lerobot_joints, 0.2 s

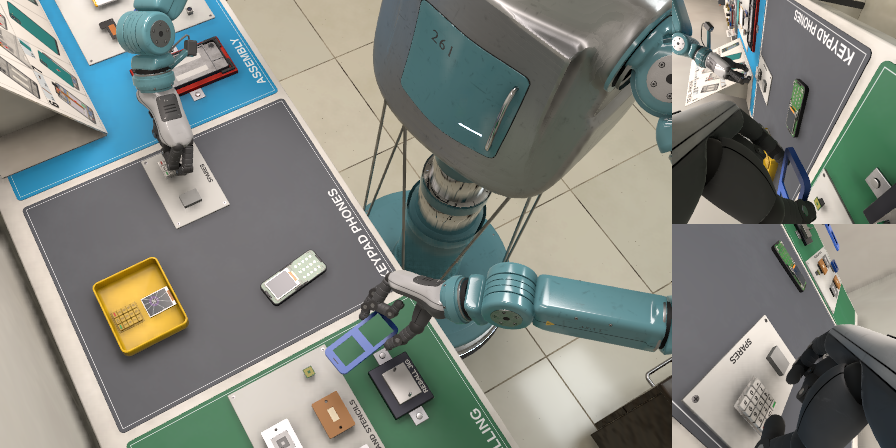R joints 33 63 -49 94 92 -44 -71, 453 -314 36, 26 -6 -96, 25 97 0, 23, tips 17 21 106, 17 73 107, 6 44 74. L joints 43 60 -70 121 50 -29 -46, 426 150 88, 64 -7 -76, 10 99 0, 27, tips 15 -18 125, 15 -74 125, 6 -46 62. Torso joints 389. Base. Camera 773 331 1145, -35 -29 -89, -71 70 5
{"right_j1.pos": 33.0, "right_j2.pos": 62.6, "right_j3.pos": -49.4, "right_j4.pos": 94.4, "right_j5.pos": 92.5, "right_j6.pos": -43.8, "right_j7.pos": -70.5, "right_grip.pos": 23, "right_thumb_x.pos": 16.5, "right_thumb_y.pos": 20.7, "right_thumb_z.pos": 105.9, "right_index_x.pos": 16.8, "right_index_y.pos": 72.8, "right_index_z.pos": 107.2, "right_middle_x.pos": 6.4, "right_middle_y.pos": 43.6, "right_middle_z.pos": 74.2, "left_j1.pos": 42.5, "left_j2.pos": 59.7, "left_j3.pos": -69.7, "left_j4.pos": 120.7, "left_j5.pos": 49.5, "left_j6.pos": -28.6, "left_j7.pos": -46.5, "left_grip.pos": 28, "left_thumb_x.pos": 14.8, "left_thumb_y.pos": -17.8, "left_thumb_z.pos": 124.6, "left_index_x.pos": 14.6, "left_index_y.pos": -74.0, "left_index_z.pos": 125.4, "left_middle_x.pos": 6.3, "left_middle_y.pos": -45.6, "left_middle_z.pos": 62.1, "t1.pos": 388.6, "forward.pos": 0.0, "left.pos": 0.0, "turn_left.pos": 0.0}

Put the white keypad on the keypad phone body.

{"right_j1.pos": 32.3, "right_j2.pos": 62.1, "right_j3.pos": -49.8, "right_j4.pos": 94.1, "right_j5.pos": 91.0, "right_j6.pos": -42.3, "right_j7.pos": -69.8, "right_grip.pos": 24, "right_thumb_x.pos": 16.5, "right_thumb_y.pos": 20.5, "right_thumb_z.pos": 105.9, "right_index_x.pos": 16.8, "right_index_y.pos": 73.0, "right_index_z.pos": 107.2, "right_middle_x.pos": 6.4, "right_middle_y.pos": 44.0, "right_middle_z.pos": 74.1, "left_j1.pos": 42.6, "left_j2.pos": 59.7, "left_j3.pos": -69.7, "left_j4.pos": 120.7, "left_j5.pos": 49.5, "left_j6.pos": -28.6, "left_j7.pos": -46.5, "left_grip.pos": 12, "left_thumb_x.pos": 16.2, "left_thumb_y.pos": -35.8, "left_thumb_z.pos": 121.5, "left_index_x.pos": 16.5, "left_index_y.pos": -57.2, "left_index_z.pos": 121.6, "left_middle_x.pos": 6.3, "left_middle_y.pos": -45.6, "left_middle_z.pos": 62.0, "t1.pos": 388.6, "forward.pos": -0.1, "left.pos": 0.0, "turn_left.pos": 0.0}
